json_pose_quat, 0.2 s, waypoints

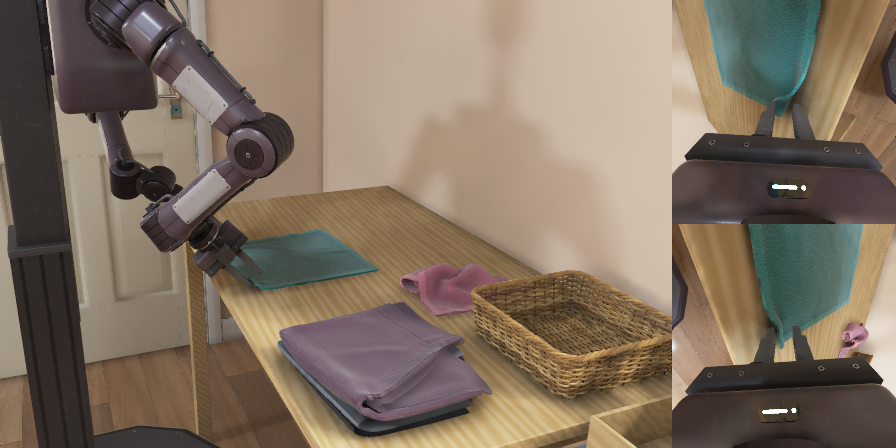R 293 -119 31, 68 0 -74, 74 0 68, 24. L 293 123 31, 68 0 -73, -73 0 -68, 24. Base. Camera -92 -1454 623, 38 87 -33, 92 -40 1
{"right": {"position": [0.293, -0.119, 0.031], "rotation": [0.257, 0.659, 0.659, 0.257], "gripper": 0.024}, "left": {"position": [0.293, 0.123, 0.031], "rotation": [0.257, -0.659, 0.658, -0.257], "gripper": 0.024}, "base": [0.000, 0.000, 0.000]}

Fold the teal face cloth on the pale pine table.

{"right": {"position": [0.273, -0.119, 0.030], "rotation": [0.248, 0.662, 0.662, 0.248]}, "left": {"position": [0.272, 0.122, 0.031], "rotation": [0.246, -0.663, 0.663, -0.246]}}
